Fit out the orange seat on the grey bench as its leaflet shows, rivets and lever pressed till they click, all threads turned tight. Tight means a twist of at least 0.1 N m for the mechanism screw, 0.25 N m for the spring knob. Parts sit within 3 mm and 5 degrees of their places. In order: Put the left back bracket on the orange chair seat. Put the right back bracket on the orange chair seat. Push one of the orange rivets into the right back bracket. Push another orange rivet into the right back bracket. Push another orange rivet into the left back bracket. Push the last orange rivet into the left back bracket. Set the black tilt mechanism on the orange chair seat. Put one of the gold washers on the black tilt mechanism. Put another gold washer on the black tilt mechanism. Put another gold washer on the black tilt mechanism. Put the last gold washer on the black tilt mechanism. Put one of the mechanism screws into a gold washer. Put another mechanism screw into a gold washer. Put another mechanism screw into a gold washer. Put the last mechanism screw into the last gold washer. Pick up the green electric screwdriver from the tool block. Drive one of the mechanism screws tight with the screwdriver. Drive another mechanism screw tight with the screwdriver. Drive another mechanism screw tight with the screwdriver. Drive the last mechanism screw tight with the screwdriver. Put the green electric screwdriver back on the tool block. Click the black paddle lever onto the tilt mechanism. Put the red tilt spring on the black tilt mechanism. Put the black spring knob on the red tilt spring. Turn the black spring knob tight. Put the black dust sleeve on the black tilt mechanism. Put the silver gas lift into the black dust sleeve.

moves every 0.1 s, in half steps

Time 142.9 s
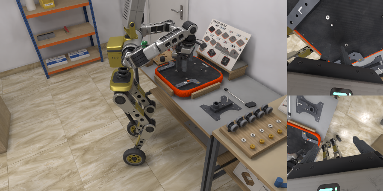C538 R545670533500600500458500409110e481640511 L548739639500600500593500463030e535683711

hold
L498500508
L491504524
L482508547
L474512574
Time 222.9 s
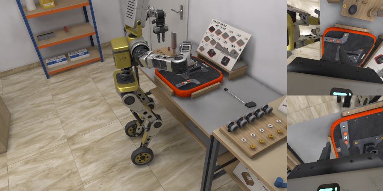C538 R553726595501600500453501588029e533663526 L515702685502600495592500539026e491666752

L453448569503500503500e419488535
L470460581
L490474591503502503500
L507492596
L521502598504500501500
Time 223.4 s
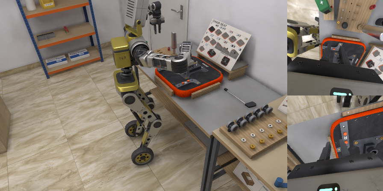C538 R553726595501600500453501588029e533663526 L511695708501600497592500539026e469668760

L526506597
L525506593504500501500
L520506575504500501500
L516504553504500501500
L508502529
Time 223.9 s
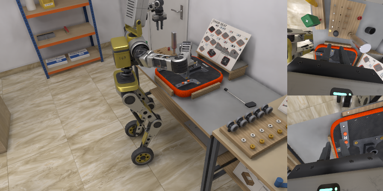C538 R553726595501600500453501588029e533663526 L516696728500600500592500539026e460672761

hold
hold
hold
B497500505
B488500518
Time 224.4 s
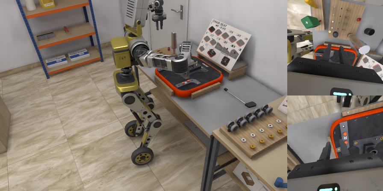C538 R553726595501600500452501588029e533663526 L515696729500600500592500540026e459672761

B476499535
R498498501 B466499550
R498498501 L496498501 B460498558
L498500501 B460498558
B466498550
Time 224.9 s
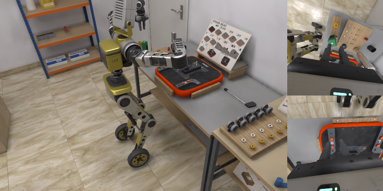C538 R539726609501600500436501577029e534663536 L475696732500600500582500557026e418672753

B476499536
B489500518
L506502500 B499500508
R502502499 B504500512
B505500523
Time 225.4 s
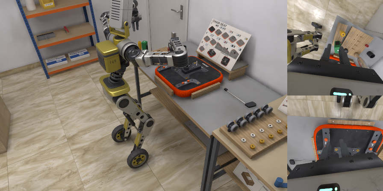C538 R536726614501600500430501572029e535663542 L464696732500600500578500563026e402672748

B506500535
R499498502 L498500501 B507500546
R501500502 B509500555
B511501563
B512501569
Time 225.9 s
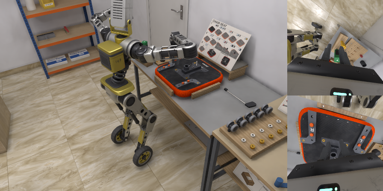C538 R540726638501600500417501556029e552663564 L445696739500600500563500577026e383672743

R499500502 L498500501 B512501573
R499500502500498500500 B512501576
B513501577
B513501576
B513501574
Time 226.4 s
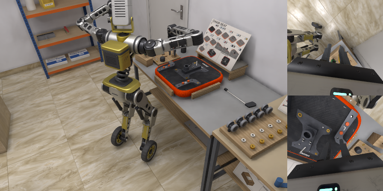C538 R536726672501600500404501529029e569663605 L416696741500600500539500592026e355672727

B512501570
B511501564
R501500498 B509500557
L502500501 B508500548
B507500538
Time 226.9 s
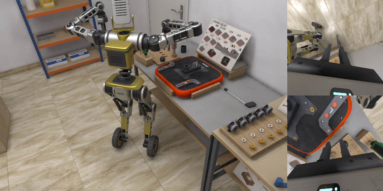C538 R527726696501600500400501508029e574663640 L395696737500600500517500598026e338672709

B505500527
B503500516
R501500496500502500500 L502500499
R502500499
hold
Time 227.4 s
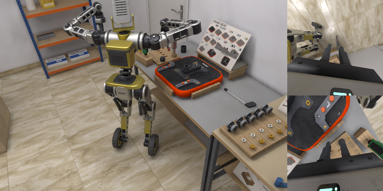C538 R525726700501600500400501505029e574663648 L392696736500600500513500599026e335672704

hold
R491518510500510500500
R481538522500520500500
R471558533500532500500
R465574542500542500500
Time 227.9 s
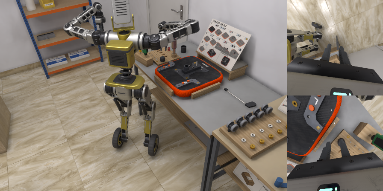C538 R521736705501600500403501523029e572664655 L392696736500600500513500599026e335672704

R459582546500546500500
R457584548502546501500
R457582548502546501500e460534574
R460578545501544502500e461534563
R468564537502536501500
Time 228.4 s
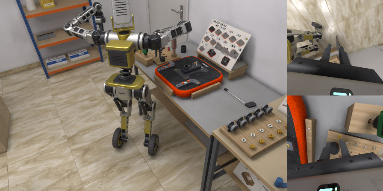C538 R509758718500600499421500561029e562673676 L392696736500600500513500599026e335672705

R478546525502526501500
R488524513
R496506505500504500500
hold
hold
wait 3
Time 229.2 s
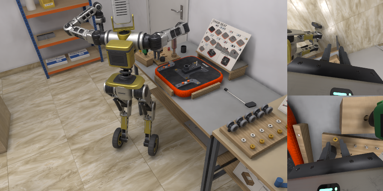C538 R507762720500600500427500568029e559677680 L392696736500600500513500599026e335672704

R500518500502500501497
R499536502502500501496
R499536502
R500528500
hold
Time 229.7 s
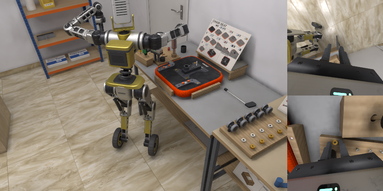C538 R507769721500600501427500568025e558681681 L392696736500600500513500599026e335672704

hold
R500500500
hold
R500500500500500500475
hold
hold
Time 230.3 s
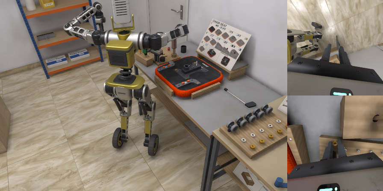C538 R507770720500600501427499568016e558682681 L392696736500600500513500599026e335672704

hold
hold
hold
R501480498
R507460492
R526452468
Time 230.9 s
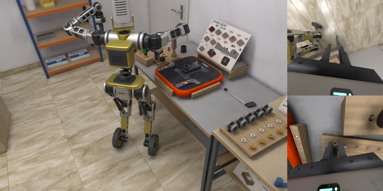C538 R508764719500600501427499568016e559679680 L392696736500600500513500599026e335672704

R545454445
R558458431e553466420
R561462426
R561464426
R561466426
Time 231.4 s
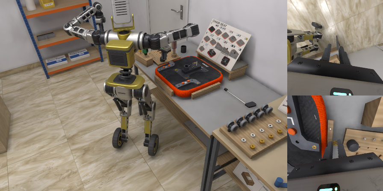C538 R524753700500600501427499568016e573672657 L392696736500600500513500599026e335672704

R561464426
R561462426
R561464426
R561464426
R561464426
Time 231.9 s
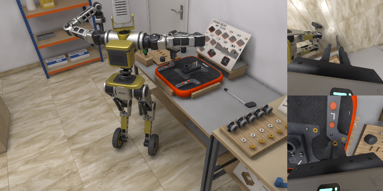C538 R541743680500600501427499568016e577675621 L392696736500600500513500599026e335672704

R561464426
R562464424e455554385
R564462425
R563464427
R565466427
